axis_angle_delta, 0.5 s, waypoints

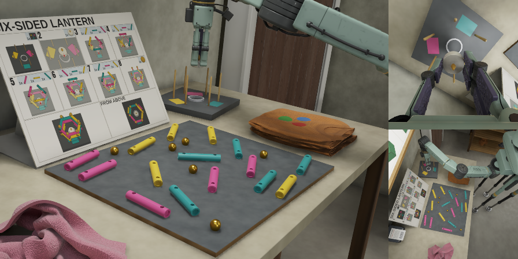R 832 -162 143, 0 0 -100, -41 91 0, 35. Base. Camera 365 1150 415, 31 -89 -33, -93 -36 8

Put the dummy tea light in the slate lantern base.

position: -0.3 0.1 -5.0; rotation: -0.01 -0.01 -1.00 0.5; gripper: 3.3
base: 0.0 0.0 0.0
